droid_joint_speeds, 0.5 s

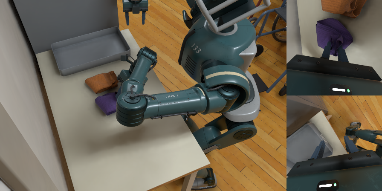R joints 110 75 -94 126 -77 99 -44, 344 -301 915, 1 0 -100, -99 -10 -1, 62. L joints 101 21 -104 126 -113 99 42, 396 87 843, 49 26 -83, -74 -38 -56, 22. Torso joints 261. Base. Camera 306 810 1784, 0 -61 -79, -100 0 0

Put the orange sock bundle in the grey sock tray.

[-0.08, -0.86, -0.10, -0.37, 0.01, -0.27, 0.20, 0.37, 0.24, 0.24, 0.06, 0.19, 0.31, -0.08, -0.05, 0.59, 0.001, 0.000, 0.000, 0.000]
